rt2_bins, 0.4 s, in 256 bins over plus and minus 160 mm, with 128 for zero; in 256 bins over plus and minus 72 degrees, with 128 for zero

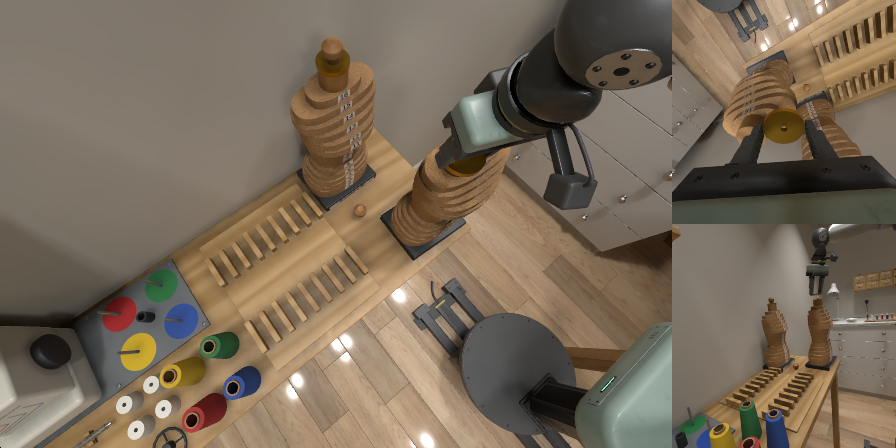R 581 184 407, 19 -11 -97, 38 92 -3, 55. Base. Camera 505 450 756, 28 -19 -94, -61 -79 -2

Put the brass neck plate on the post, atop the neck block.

0 137 80 135 130 129 157 150 128 128 128
